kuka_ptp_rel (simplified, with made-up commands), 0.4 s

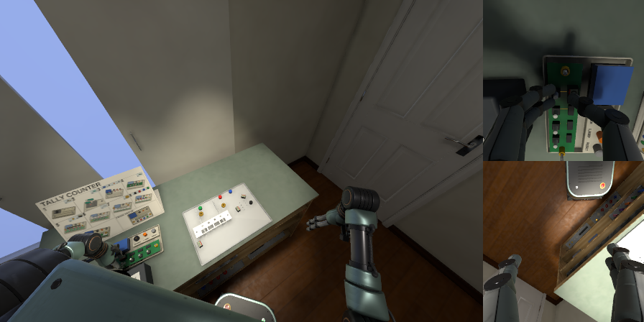R joints 10 5 106 5 -115 -89, 450 -263 1013, 0 0 -100, 0 100 0, 126, tips 0 -75 146, 12 74 147, -12 74 147. L joints -38 56 75 67 -44 -157, 179 594 828, 1 1 -100, 77 64 1, 18, tips 0 15 141, 12 -20 146, -12 -20 147. Torso joints 902. Base. Head 14 46. Camera 127 14 1665, 68 17 -72, 23 -97 0

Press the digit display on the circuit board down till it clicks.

R: PTP_REL {A1 0.04, A2 -0.04, A3 0.02, A4 -0.06, A5 -0.07, A6 -0.02}
L: PTP_REL {A1 -0.96, A2 0.78, A3 0.92, A4 0.51, A5 0.31, A6 0.69}
L: GRIP(33.3)
L: SET_thumb({thumb_x 0.0, thumb_y 5.8, thumb_z 2.2})
